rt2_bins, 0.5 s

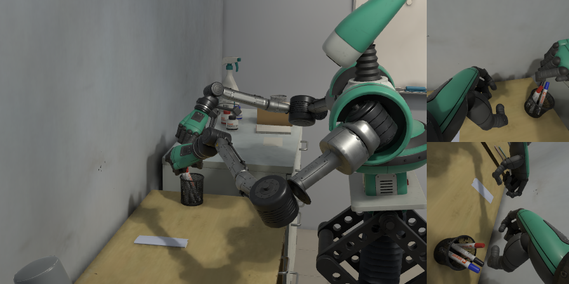R 583 -191 186, 33 -2 -94, 12 99 2, 18, tips 17 24 106, 17 70 108, 6 44 74, -10 40 66, -21 39 59. L 558 -47 183, 7 -66 -75, -100 -7 -3, 18, tips 16 -23 107, 17 -70 107, 6 -43 74, -10 -40 66, -22 -39 60. Camera 163 1657 753, 17 -95 -27, -98 -18 1

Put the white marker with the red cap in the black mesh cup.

0 99 127 141 128 129 128 207 128 128 128 128 128 128 128 128 128 128 128 128 128 128 128 128 128 128 128 128 128 207 128 128 128 128 128 128 128 128 128 128 128 128 128 128 128
